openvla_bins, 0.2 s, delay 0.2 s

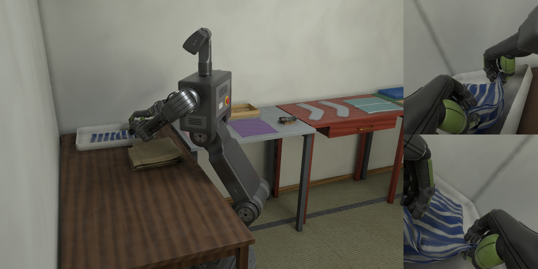R -435 -50 2423, -46 82 33, -89 -41 -22, 12, tips 15 33 124, 21 60 126, 4 60 125, -13 61 122, -28 62 109. L -399 -11 2312, -28 59 76, 78 60 -17, 12, tips 15 -33 125, 21 -60 125, 3 -60 125, -13 -60 122, -27 -62 109. Base. Camera 899, -1 -93 -37

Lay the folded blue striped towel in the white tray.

129 127 128 128 128 128 57 128 126 128 128 131 128 128 131 128 128 130 128 128 131 128 129 127 128 128 128 128 58 128 131 128 128 125 128 128 125 128 128 125 128 128 125 128 128 128 128
